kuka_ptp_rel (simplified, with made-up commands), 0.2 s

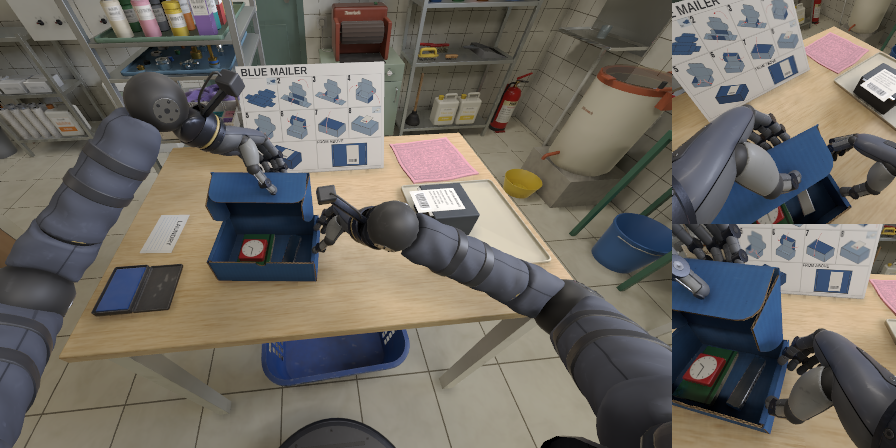R joints 46 31 -57 122 28 -77 92, 498 -1 85, 5 57 -82, 99 -16 -4, 45, tips 16 17 124, 22 77 125, 4 77 125, -13 77 122, -27 79 109. L joints 62 32 -40 100 70 -86 48, 557 74 196, -26 -44 -86, -95 26 16, 41, tips 15 -19 124, 21 -75 125, 4 -75 125, -13 -75 122, -28 -77 109. Torso joints 673. Base. Camera 127 -7 534, 67 -5 -74, -8 -100 0

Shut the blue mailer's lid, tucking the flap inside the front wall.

R: PTP_REL {A1 -0.10, A2 0.07, A3 -0.02, A4 0.02, A5 -0.06, A6 0.11, A7 0.00}
R: GRIP(45.4)
L: GRIP(39.0)
L: SET_thumb({thumb_x 0.3, thumb_y 1.1, thumb_z 0.3})
